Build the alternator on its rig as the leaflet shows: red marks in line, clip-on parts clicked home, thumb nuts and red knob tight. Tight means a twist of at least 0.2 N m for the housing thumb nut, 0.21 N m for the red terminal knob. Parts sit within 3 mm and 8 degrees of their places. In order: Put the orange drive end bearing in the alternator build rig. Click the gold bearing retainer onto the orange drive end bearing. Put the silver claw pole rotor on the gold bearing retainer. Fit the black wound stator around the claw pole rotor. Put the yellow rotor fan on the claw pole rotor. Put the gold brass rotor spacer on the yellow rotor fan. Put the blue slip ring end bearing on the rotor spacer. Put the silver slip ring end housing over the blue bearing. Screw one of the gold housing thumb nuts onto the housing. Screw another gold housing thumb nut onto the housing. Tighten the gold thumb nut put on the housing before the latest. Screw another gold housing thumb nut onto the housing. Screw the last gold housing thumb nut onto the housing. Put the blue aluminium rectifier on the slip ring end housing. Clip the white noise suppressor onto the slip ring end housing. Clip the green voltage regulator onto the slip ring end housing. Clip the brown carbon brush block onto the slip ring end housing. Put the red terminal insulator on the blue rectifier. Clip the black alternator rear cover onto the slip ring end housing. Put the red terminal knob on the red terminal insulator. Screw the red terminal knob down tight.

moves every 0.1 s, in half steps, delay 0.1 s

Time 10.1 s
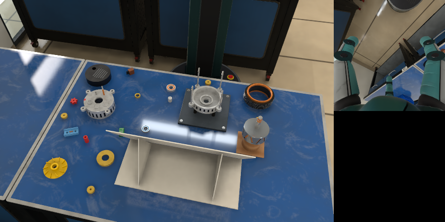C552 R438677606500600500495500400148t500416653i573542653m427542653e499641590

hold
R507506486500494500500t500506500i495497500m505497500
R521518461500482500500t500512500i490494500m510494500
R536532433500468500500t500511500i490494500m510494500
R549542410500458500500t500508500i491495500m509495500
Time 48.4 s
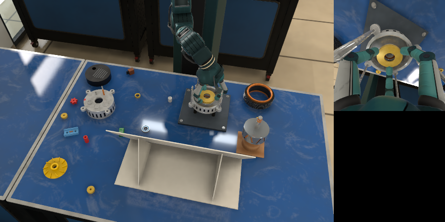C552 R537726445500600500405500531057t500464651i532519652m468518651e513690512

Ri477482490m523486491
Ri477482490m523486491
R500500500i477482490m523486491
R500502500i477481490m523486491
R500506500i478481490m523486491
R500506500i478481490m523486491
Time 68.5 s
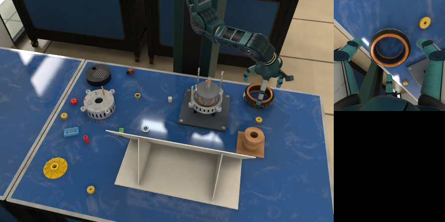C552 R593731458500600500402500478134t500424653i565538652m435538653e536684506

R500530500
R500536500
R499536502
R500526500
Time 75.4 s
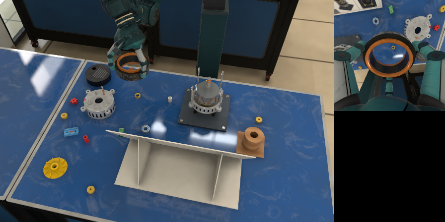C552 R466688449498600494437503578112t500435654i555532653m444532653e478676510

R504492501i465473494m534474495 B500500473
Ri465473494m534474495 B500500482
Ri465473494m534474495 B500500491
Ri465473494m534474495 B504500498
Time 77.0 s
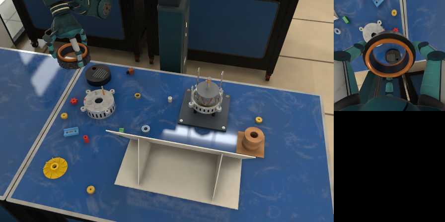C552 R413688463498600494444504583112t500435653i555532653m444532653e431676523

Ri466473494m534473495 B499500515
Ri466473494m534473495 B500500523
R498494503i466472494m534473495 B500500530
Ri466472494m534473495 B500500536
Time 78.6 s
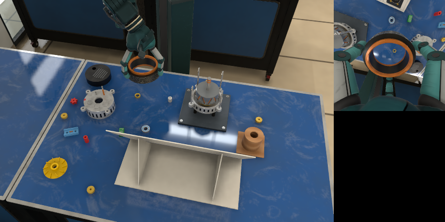C552 R481688444501600493407503538112t500435653i555532653m444532653e462676504

Ri466472494m533473495 B500500587
Ri467472494m533473495 B500500587
Ri467472494m533473495 B500500587
Ri467472494m533473495 B500500586
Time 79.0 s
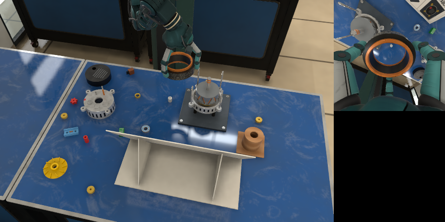C552 R512688449503600494401503513112t500435653i555532653m444532653e478676501

Ri467472494m533473495 B500500584
Ri467472494m533473495 B500500582
Ri467472494m533473495 B500500578
Ri467472494m533473495 B500500575
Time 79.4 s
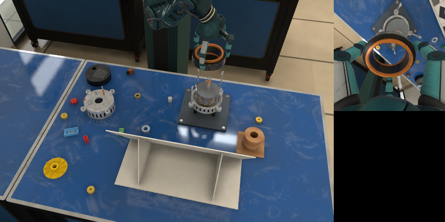C552 R539688461504600495401503488112t500435653i555532653m444532653e494676503

Ri467472494m533473495 B500500571
R497492501i467472494m532473495 B500500567
Ri467472494m532473495 B500500562
Ri467472494m532473495 B500500557
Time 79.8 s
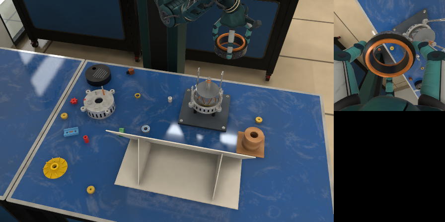C552 R558688474505600495405503470112t500435653i555532653m444532653e507676508

Ri467472495m532473496 B500500551
Ri467472495m532473496 B500500544
Rt500529498i467472495m532473496 B500500538
R496492499i467472494m532473495 B500500531
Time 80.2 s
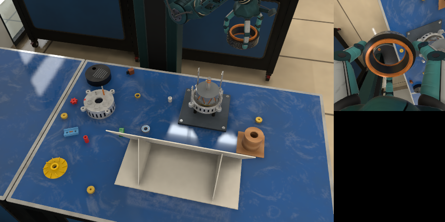C552 R572688489506600496412503454112t500435653i555532653m444532653e515675513

Ri467472494m532473495 B500500525
Ri467472494m532473495 B500500518
R497492501500502500500i467472494m532473495 B500500510
Ri467472494m532473495
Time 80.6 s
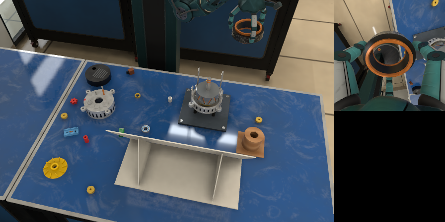C552 R578687497506600497415503447112t500435653i555532653m444532653e519675516

R497492501i467471494m532473495
Ri467471494m532472495
Ri467471494m532472495
Ri467471494m532472495
Ri467471494m532472495
Ri468471494m532472495
Ri468471494m532472495
Ri468471494m532472495
Ri468471494m532472495
R497492501i468471494m532472495
R486492485500508500500i468471495m532472496
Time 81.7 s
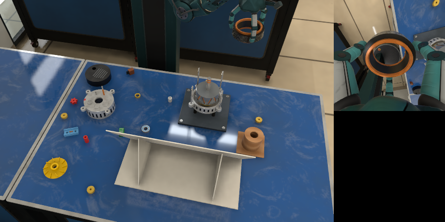C552 R578687497506600497415503447112t500435653i555532653m444532653e519676516

R468490462502518501500i468471495m532472496
R446488434502530501500i468471494m532472495
R430486411503542502500i468471494m532472495
R420486400503548502500i468471494m531472495
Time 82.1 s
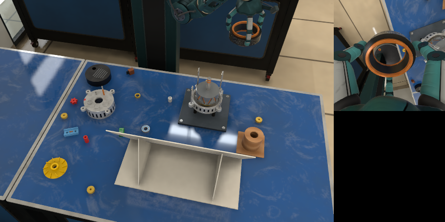C552 R574687492505600497411503455112t500435653i555532653m444532653e516676513

R419484399503548502500i468471495m531472496
R420486400502546501500i468471495m531472496
R422486401501548503500i468471494m531472495
R424486402502546504500i468471494m531472495
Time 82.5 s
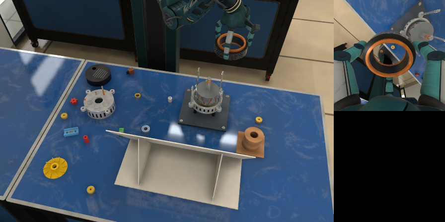C552 R555685468503600499400503492112t500435653i555532653m444532653e507676503

R427486407501544503500i468471495m531472496
R439498425501536503500i468471495m531472496
R455514445499528502500i468471495m531472496
R475526469499516502500i468471495m531472496
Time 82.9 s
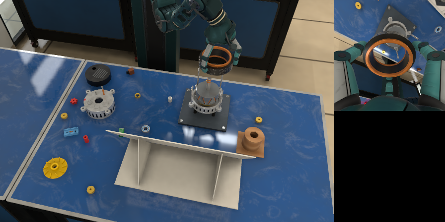C552 R540685449501600500403501523112t500435653i555532653m444532653e500673495

R491528489499506502500i468471495m531472496
R497518501i468471495m531472496
R499504504i468471495m531472496
Ri468471495m531472496
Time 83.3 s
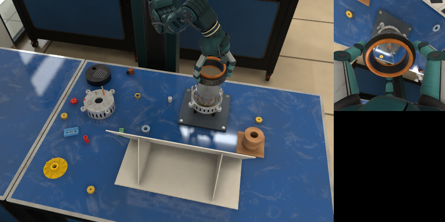C552 R536692445500600500405500531112t500435653i555532653m444532653e497675496

Ri468471495m531472496
Ri468471495m531472496
Ri468471495m531472496
Ri468471495m531472496
R501492503i468471495m531472496
Ri469471495m531472496
Ri469471495m531472496
Ri469471495m531472496
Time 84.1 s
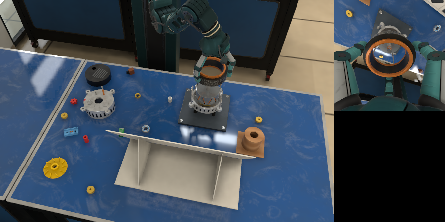C552 R537692445500600500405500530112t500435653i555532653m444532653e497675497

Ri469471495m531472496
Ri469470495m530472496
R498496503i469470495m530472496
R498506503i469470495m530472496
R498530503i469470495m530472496
R498550503i469470495m530472496
R498558503i469470495m530472496
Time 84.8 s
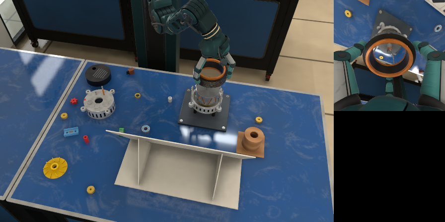C552 R537695445500600500405500530112t500435653i555532653m444532653e497677498

R499552502498500499500i469470495m530472496
R499534502i469470495m530472496
R499516502i469470495m530472496
Ri469470495m530472496
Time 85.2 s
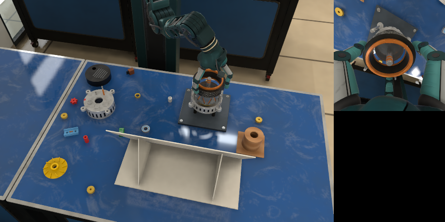C552 R537707445500600500405500530112t500435653i555532653m444532653e494681503

R499496502i469470495m530472496
Ri469470495m530472496
Ri469470495m530472496
Ri469470495m530471496
R498494503i469470495m530471496
R498496503i469470495m530471496
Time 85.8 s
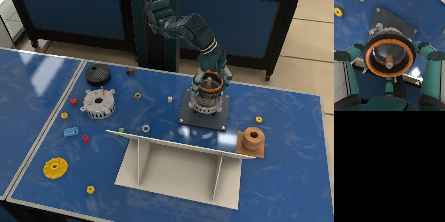C552 R537709445500600499405500530112t500435653i555532653m444532653e494681504

Ri469470495m530471496
R497496501i469470495m530471496
R499498502i469470495m530471496
R499500502i469470495m530471496
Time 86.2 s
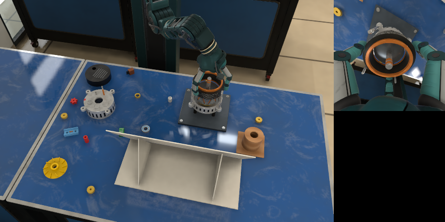C552 R536709445500600499405500530112t500435653i555532653m444532653e494681504

R499500502i469470495m530471496
R499500502i470470495m530471496
Ri470470495m529471496
Ri470470495m529471496
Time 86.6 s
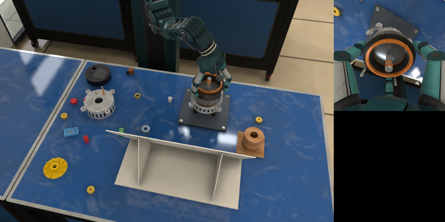C552 R536711445500600499405500530112t500435653i555532653m444532653e493682505

Ri470470494m529471496
Ri470470494m529471496
R499496502i470470494m529471496
R499508502i470470494m529471496
R499520502i470470495m529471496
R499526502i470470494m529471496
R499526502i470470494m529471496
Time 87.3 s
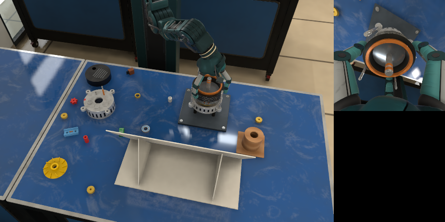C552 R536714445500600499405500530112t500435653i555532653m444532653e493682506

R499526502i470470494m529471496
R499522502i470470494m529471496
R499512502i470470494m529471496
R499502502i470470494m529471496
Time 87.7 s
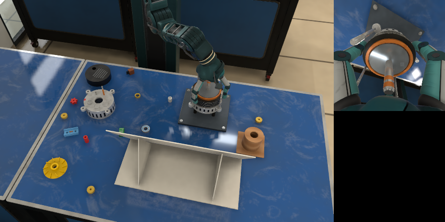C552 R536721445500600500405500530112t500435653i555532653m444532653e492684507

Ri470470494m529471496
Ri470470494m529471496
Ri470470494m529471496
Ri470469494m529471496
R499500502t500519500i478483499m521484500
Rt500504501i495495501m504495501
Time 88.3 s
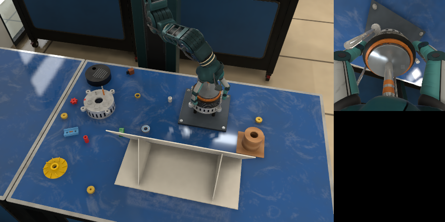C552 R536722445500600500405500530112t500435653i555532653m444532653e492684508

Rt500499500i501500500m499500500
Rt500499500i501501500m499501500
Rt500499500i501501500m499501500
Rt500498500i501501500m498501500
Rt500494500i504502500m495503500
Rt500496499m496502500
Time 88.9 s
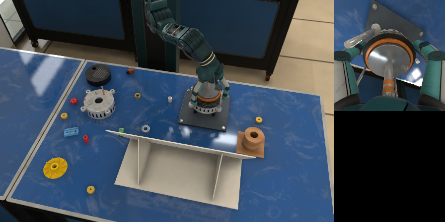C552 R536722445500600499405500530118t500432654i558534653m441534653e492684508

Rm498501500
hold
hold
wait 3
R501502498
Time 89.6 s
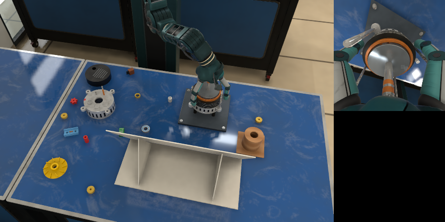C552 R536722445500600499405500530127t500428653i561535653m438536653e492684508

hold
hold
hold
R500472500
R498442499
